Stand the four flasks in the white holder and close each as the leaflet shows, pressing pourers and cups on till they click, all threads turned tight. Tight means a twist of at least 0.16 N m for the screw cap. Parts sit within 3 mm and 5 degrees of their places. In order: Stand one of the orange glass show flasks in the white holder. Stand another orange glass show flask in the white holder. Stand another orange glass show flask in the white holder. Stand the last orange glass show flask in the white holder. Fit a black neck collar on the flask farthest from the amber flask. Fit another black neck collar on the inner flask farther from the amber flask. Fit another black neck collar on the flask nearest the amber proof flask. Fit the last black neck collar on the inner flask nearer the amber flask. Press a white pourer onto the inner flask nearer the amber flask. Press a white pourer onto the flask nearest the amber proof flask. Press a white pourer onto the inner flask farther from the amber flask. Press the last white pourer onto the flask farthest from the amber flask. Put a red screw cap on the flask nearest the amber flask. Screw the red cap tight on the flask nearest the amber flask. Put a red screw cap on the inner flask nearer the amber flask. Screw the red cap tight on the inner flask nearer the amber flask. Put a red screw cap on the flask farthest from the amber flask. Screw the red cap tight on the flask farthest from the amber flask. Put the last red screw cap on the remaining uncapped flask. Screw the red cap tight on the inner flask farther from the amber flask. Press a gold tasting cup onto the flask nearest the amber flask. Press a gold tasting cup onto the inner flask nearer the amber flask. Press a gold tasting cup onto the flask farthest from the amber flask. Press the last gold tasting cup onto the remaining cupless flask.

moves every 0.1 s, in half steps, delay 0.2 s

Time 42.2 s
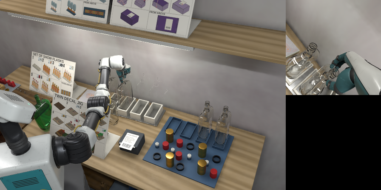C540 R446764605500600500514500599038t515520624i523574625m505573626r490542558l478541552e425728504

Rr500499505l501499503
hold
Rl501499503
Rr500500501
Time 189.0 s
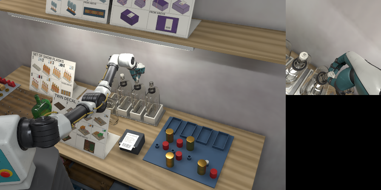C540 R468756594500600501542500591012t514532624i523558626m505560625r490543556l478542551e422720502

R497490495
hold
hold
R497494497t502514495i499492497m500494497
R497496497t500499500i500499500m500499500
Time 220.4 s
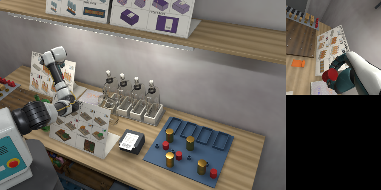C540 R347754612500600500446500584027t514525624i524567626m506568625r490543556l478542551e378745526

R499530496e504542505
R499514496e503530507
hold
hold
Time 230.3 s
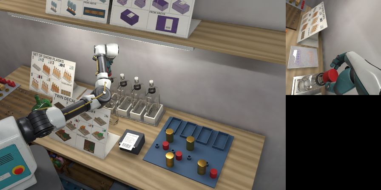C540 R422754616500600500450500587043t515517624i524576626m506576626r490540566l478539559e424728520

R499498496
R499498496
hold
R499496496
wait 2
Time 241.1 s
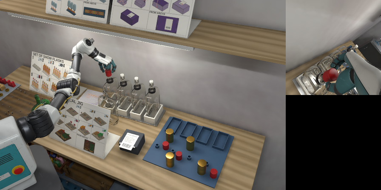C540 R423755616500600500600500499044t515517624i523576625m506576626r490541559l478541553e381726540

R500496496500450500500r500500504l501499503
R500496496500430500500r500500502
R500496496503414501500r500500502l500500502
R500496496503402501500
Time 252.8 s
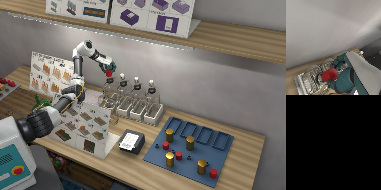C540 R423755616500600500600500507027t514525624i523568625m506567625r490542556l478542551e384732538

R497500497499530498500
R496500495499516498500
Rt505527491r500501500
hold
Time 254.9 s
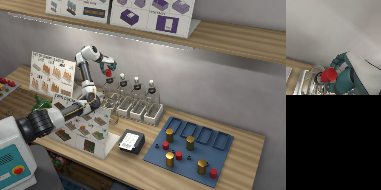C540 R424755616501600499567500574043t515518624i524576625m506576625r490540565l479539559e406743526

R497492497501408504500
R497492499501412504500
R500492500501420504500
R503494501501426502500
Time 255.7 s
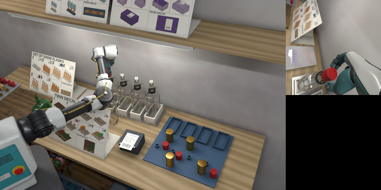C540 R423755616500600500457500590043t515518624i524576625m506576625r490540566l479539560e427728517

hold
hold
Rt500505500i500496500m500496500
hold
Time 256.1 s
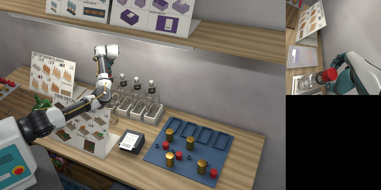C540 R423755616500600500453500588043t515518624i524576625m506576625r490540566l479539560e425728519

Rm500496500
Rt500504500i500496500m500496500
Rt500504500m500496500
Ri500497500m500496500
Ri499500500m500499499
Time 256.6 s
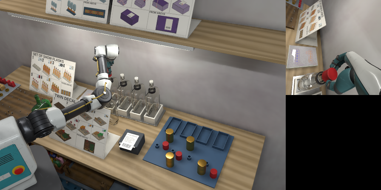C540 R423755616500600500453500588032t515523624i524571625m506570625r490540566l479539560e425728519

Rt501513497i499495499m500494498r500500498l500500498
Rt502524493i499490498m500490496r500500497l501500497
Rt502527491i499487497m500487496
Rt502527490i498486496m500486495r500500497l501501497
Rt502526491i498486496r500500497
R497498497l500500498
R499500496r500500497l500500498
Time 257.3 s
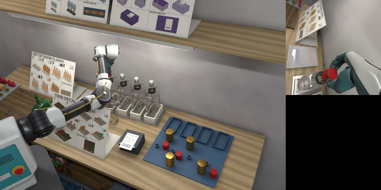C540 R423755616500600500453500588027t516527624i524569625m506569625r491540562l479539556e425728519

R499502496500512500500
R500502496500538500500t502527491r500501497l500501498
R499502496500562500500
R499502496500574500500
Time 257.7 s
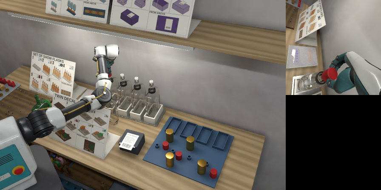C540 R423755616500600500455500590027t515526624i524569625m506568625r491540559l479540554e425728519

R497502497500580500500r499501499l500501498
R497502497500584500500
R497502499500592500500
R499502498500598500500t503527491r500501499
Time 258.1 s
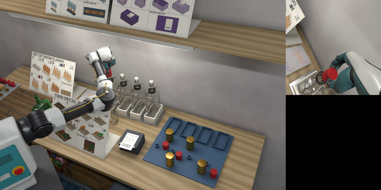C540 R423755616500600500508500600027t515526624i524569625m506568625r490541557l478541552e430729514

R497504499500604500500
R496502500499602498500
R493502498497570499500
Rt506527491i498487497m499486495r500501500
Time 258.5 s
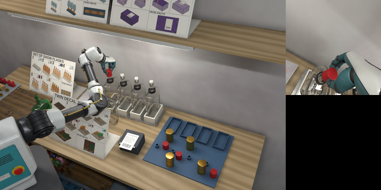C540 R424755616499600501561500579027t515526624i524569625m507568625r490542556l478541551e414741522

R502502495499508498500
Rt510528490
R502502495499502498500
R499502496
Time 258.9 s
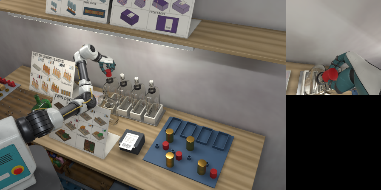C540 R423756616499600500582500557027t511526624i525568625m506569625r490543556l478541551e401743529

hold
R499502498500508500500
R501502497500524500500
R499502496500536500500t510528490
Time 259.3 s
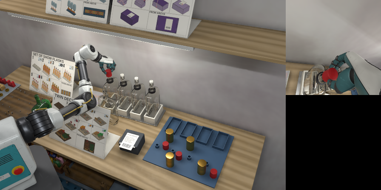C540 R423756616500600500582500557027t513526624i525568625m506569625r490543556l478541551e401743529

R499502496498542501500
R499502496498536501500
hold
hold
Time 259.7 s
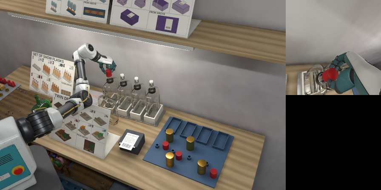C540 R423756616500600500592500540027t512526624i525568625m506569625r490543556l478541551e394741532

Rt512528490i497487496
hold
R500502496500504500500
R500502496500512500500
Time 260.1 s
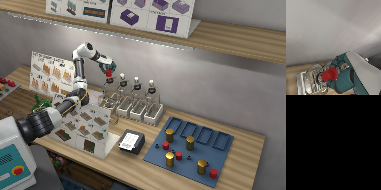C540 R423756616500600500594500533027t513526624i525568625m506568625r490543556l478541551e392740534

R500502496500518500500
R499502496499516498500
hold
Rt513528490
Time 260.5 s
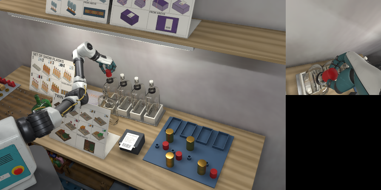C540 R423756616500600500596500528027t513526624i525568625m506568625r490543556l478541551e390739535

hold
hold
R502500495500510500500t514529490
R502500495500516500500
hold
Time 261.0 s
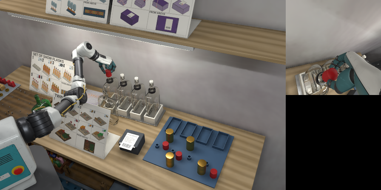C540 R423756616500600500597500525027t513526624i525568625m507568625r490543556l478541551e389738535

Rt515529489
R500502496500504500500
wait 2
R500498496500488500500t509515496i498493498m499493498
R500496496500476500500t500499500i500499500m500499500
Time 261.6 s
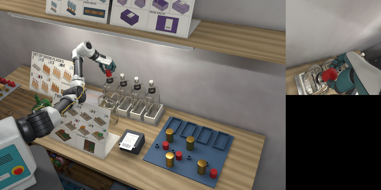C540 R423756616500600500598500520027t513526624i525568625m507568625r490543556l478541551e387737536

R500496496500480500500t500498500i500502500m500502500
R500496496500492500500t499496500i500504500m500504500
Rt500490500i500511500m500511500r500499502l500499501
Rt502490500i499509500m500508500r500500504l500498505
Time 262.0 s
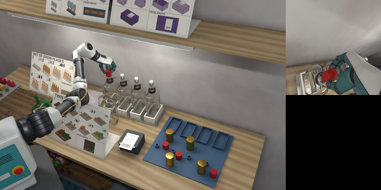C540 R423756616500600500595500531031t513523624i525570625m506569625r490543556l478541551e391740534

Rt502494500i499505500r500499504l500499504
Rt502499500r500497504l500499503
Rt501501500r500498504l501499504
R500484496r500498504l501499504
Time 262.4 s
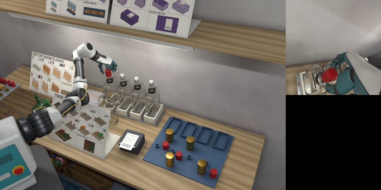C540 R423756616500600500595500532049t514514624i524579625m506578625r490542560l478540555e391740534

R499464496r500500502l501500504
R499450496r500500502l500500502
R499448496
R499458496r500500502
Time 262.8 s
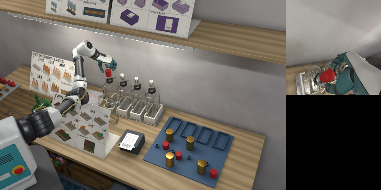C540 R423752616500600500595500531048t515515624i524579625m506578625r490540564l479539559e391738534

hold
R499492496
hold
hold
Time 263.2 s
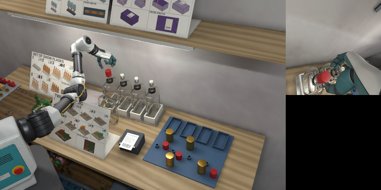C540 R423745616500600500595500531048t515515624i524579625m506578625r490540566l479539560e389734536

hold
B497497494
B490492485
B483487474
B477483465
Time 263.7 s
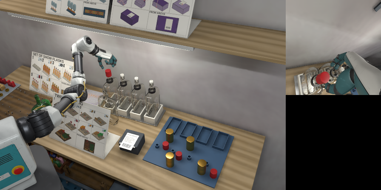C540 R425745615500600500595500530048t515515624i524579625m506578625r490540566l479539560e390734536

B472479457
B468477452
B466475449
B467476449
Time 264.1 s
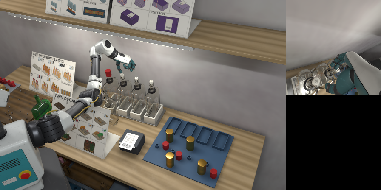C540 R458746598500600500598500520048t515515624i524579625m506578625r490540566l479539560e411734525

B469477451
B472479457
B476482464
B482487472
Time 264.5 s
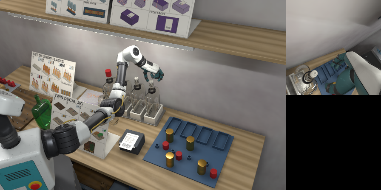C540 R498745571500600500600500505048t515515624i524579625m506578625r490540566l479539560e440734506

R496496498 B490492483
B495496492
B497496493
B495490486
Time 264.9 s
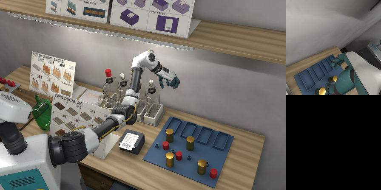C540 R515745555500600501600500498048t515515624i524579625m506578625r490540566l479539560e455734493

B491483476
B486478467
B483473461
B480469455
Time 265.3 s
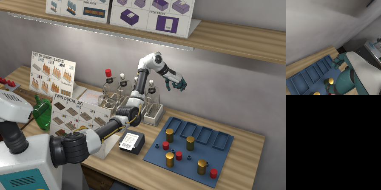C540 R527745547500600500600500492048t515515624i524579625m506578625r490540566l479539560e463734487

B479468452
B478467450
B479468452
B481471456
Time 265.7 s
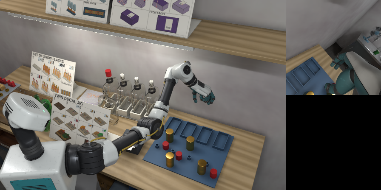C540 R559746517500600500598500479048t515515624i524579625m506578625r490540566l479539560e486734468

B484474461
B487478468
B490485477
B494492487
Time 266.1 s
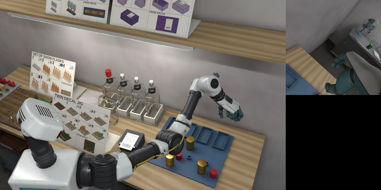C540 R584745487500600500594500467048t515515624i524579625m506578625r490540566l479539560e506734447

hold
hold
hold
hold
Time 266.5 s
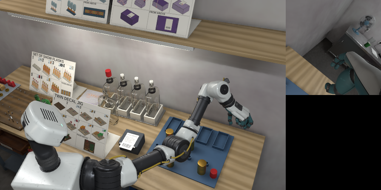C540 R589745478500600500593500464048t515515624i524579625m506578625r490540566l479539560e512734439

hold
hold
hold
hold
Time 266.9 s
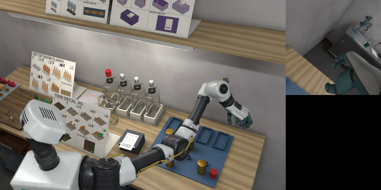C540 R589746479500600500593500464048t515515624i524579625m506578625r490540566l479539560e512734439

hold
hold
hold
R492516493500494500500t500501500i500499500
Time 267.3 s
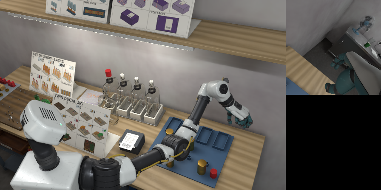C540 R589745479500600500593500464048t515515624i524579625m506578625r490540566l479539560e512734439

R483538490500488500500
R473566487500478500500
R466584483500472500500
R461598480500468500500
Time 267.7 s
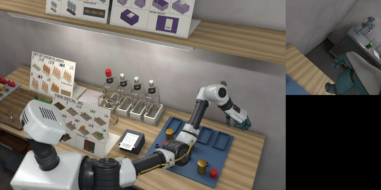C540 R587751478500600500595500469047t515515624i524578625m506578625r490540566l479539560e513738435

R459600479502466501500
R457600478502464501500
R455602477501464503500
R455602475499464502500
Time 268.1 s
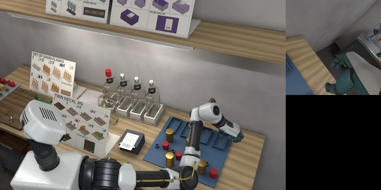C540 R579774474501600500600499494047t515516624i524578625m506578625r490540566l479539560e518751406

R453600474502464501500
R454594472502464501500
R457586474501466503500
R466566479501472503500
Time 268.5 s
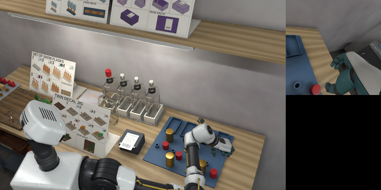C540 R571792469501600500599499516047t515516624i524578625m506578625r490540566l479539560e522748389

R478540486502482501500
R488518493500490500500
R495508497
R497502498500498500500
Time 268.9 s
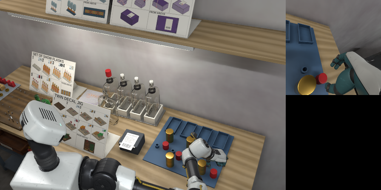C540 R565805465500600500595500532047t515516624i524578625m506578625r490540566l479539560e524741378

R498498499
hold
hold
hold
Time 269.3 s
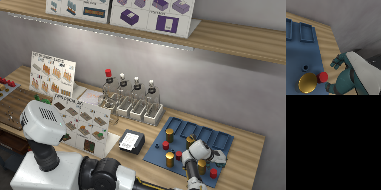C540 R565806465500600500594500534047t515516624i524578625m506578625r490540566l479539560e524741378

hold
hold
R499496502
hold
R499498502
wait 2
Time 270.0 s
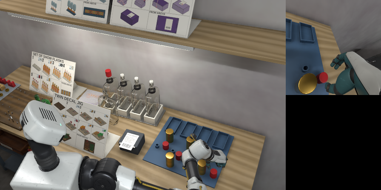C540 R565806465500600500594500534047t515516624i524578625m506578625r490540566l479539560e524742378

R497496501
R497506501
R499522502
R500540500
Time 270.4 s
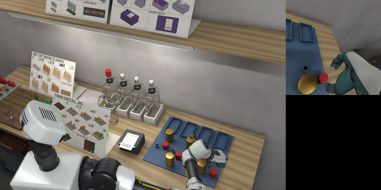C540 R565806465500600500594500534047t515516624i524578625m506578625r490540566l479539560e523743378

R498554499
R498554499
R497544501
R497524501
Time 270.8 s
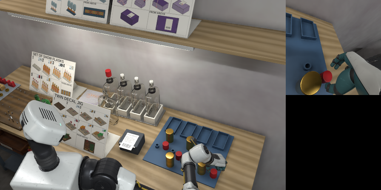C540 R565815465499600500594501534047t515516624i524578625m506578625r490540566l479539560e517754379

hold
R497500501
hold
hold
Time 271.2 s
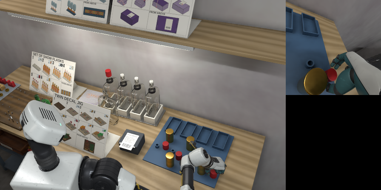C540 R565820465500600500594500534047t515516624i524578625m506578625r490540566l479539560e513761381

Rt500505500i500496500m500495500
R498498499
Ri500496500
Rt500504500i500496500m500496500
Ri500496500m500496500
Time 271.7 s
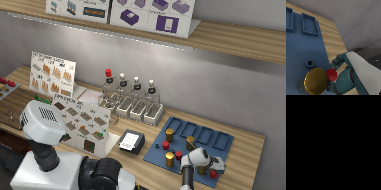C540 R565820465500600500594500534041t515519624i524575625m506574625r490540566l479539560e512761381

R499498502t500504500i500496500m500496500
Rt500504500i500496500m500496500
R497494501t500499500i500496500m500496500
R498476499t500501500i500501500m500500501
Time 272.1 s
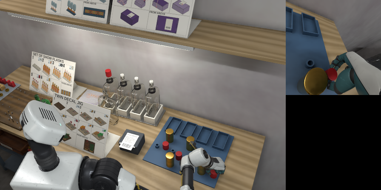C540 R565820465500600500594500534033t515522624i524570625m506570625r490540566l479539560e512761381

R499456502t501511497i499497499m500496498r500501499l500500499
R498430520500502500500t502524494i499492498m500492497r500500497l501500497
R497416537500504500500t503529491i498486497m499487495
R491408561500506500500m499487495r500500497l501501497
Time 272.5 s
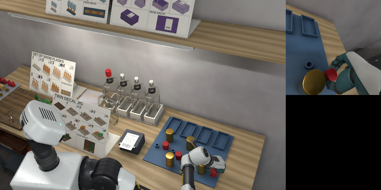C540 R565815466500600500594500534030t515524624i523569625m506569625r490540566l478539559e516756381

R482412577500508500500t502526491i498485495m499485494r500500497l501501497
R469416584i499485495r500500497
R462416584498504499500r500500497l500500498
R455418580
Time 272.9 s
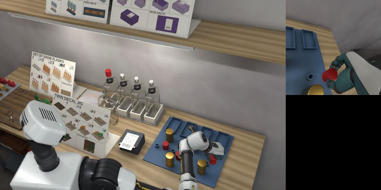C540 R564800476500600500595500530028t516526624i523568625m506569625r490540562l479540556e515759391

R449418579500502500500t502527491i498487496m500486495r500500497l500500498
R446418575
R445416574
R442416571500498500500r499501499l500501499
